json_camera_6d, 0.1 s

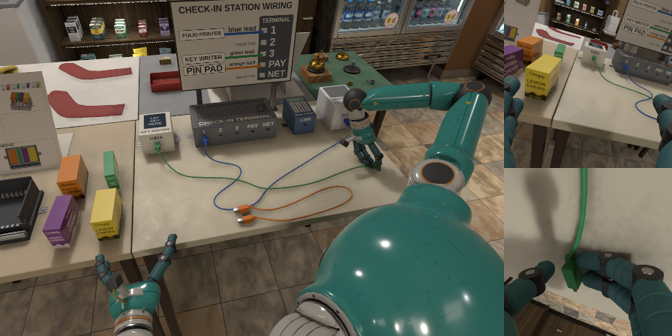R 400 -19 1093, 36 81 47, -37 -34 86, 24, tips 0 -42 145, 12 -2 139, -12 1 142. L -238 175 664, -24 -57 78, 95 -31 7, 126, tips 0 75 145, 12 -74 147, -12 -74 147. Base. Camera 721, 3 -74 -67
{"right": {"position": [0.400, -0.019, 1.093], "rotation": [-0.859, 0.481, -0.176, -0.368, -0.341, 0.865], "gripper": 0.024, "thumb": [0.000, -0.042, 0.145], "index": [0.012, -0.002, 0.139], "middle": [-0.012, 0.001, 0.142]}, "left": {"position": [-0.238, 0.175, 0.664], "rotation": [-0.205, -0.759, -0.618, 0.948, -0.310, 0.066], "gripper": 0.126, "thumb": [0.000, 0.075, 0.145], "index": [0.012, -0.074, 0.147], "middle": [-0.012, -0.074, 0.147]}, "base": [0.000, 0.000, 0.000]}

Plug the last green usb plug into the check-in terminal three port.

{"right": {"position": [0.400, -0.017, 1.095], "rotation": [-0.860, 0.479, -0.176, -0.369, -0.343, 0.864], "gripper": 0.024, "thumb": [0.000, -0.042, 0.146], "index": [0.012, -0.001, 0.141], "middle": [-0.012, 0.001, 0.142]}, "left": {"position": [-0.238, 0.175, 0.664], "rotation": [-0.205, -0.759, -0.618, 0.948, -0.310, 0.067], "gripper": 0.126, "thumb": [0.000, 0.075, 0.145], "index": [0.012, -0.074, 0.147], "middle": [-0.012, -0.074, 0.147]}, "base": [0.000, 0.000, 0.000]}
